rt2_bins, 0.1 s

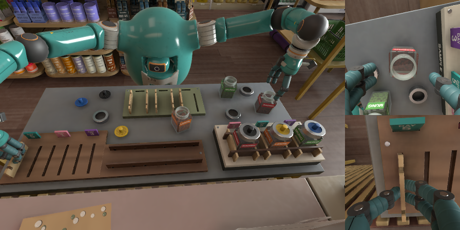R 608 -492 49, 1 0 -100, 1 100 1, 0, tips 0 -9 144, 12 8 146, -12 8 147. L 426 438 128, 1 -1 -100, 97 -26 1, 82, tips 0 50 145, 12 -49 147, -12 -49 147. Base. Camera 916 -33 595, -63 9 -77, 10 99 4

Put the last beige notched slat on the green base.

0 128 129 135 128 128 128 254 128 128 128 128 128 128 128 128 127 128 128 128 128 128 128 88 128 128 128 128 128 128 128 128 128 128 128 128
